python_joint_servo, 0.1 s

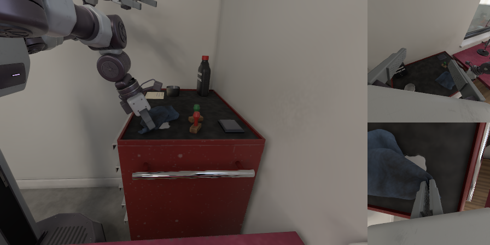R joints 99 19 -100 104 -69 -16 -28, 567 -25 970, 39 16 -91, 38 -93 -1, 6. L joints 114 76 -55 114 -69 7 -81, 525 326 1385, 86 -42 -29, -49 -83 -26, 104. Torso joints 736. Camera 621 -544 1227, 9 91 -41, 100 -8 4
right.servo_j([1.719, 0.329, -1.747, 1.820, -1.204, -0.286, -0.488])
right.gripper.move(0.006)
left.servo_j([1.984, 1.332, -0.964, 1.996, -1.212, 0.117, -1.412])
left.gripper.move(0.104)
torso.move(0.736)

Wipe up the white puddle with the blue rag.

right.servo_j([1.715, 0.315, -1.750, 1.719, -1.185, -0.254, -0.570])
right.gripper.move(0.005)
left.servo_j([1.982, 1.334, -0.964, 1.992, -1.210, 0.119, -1.417])
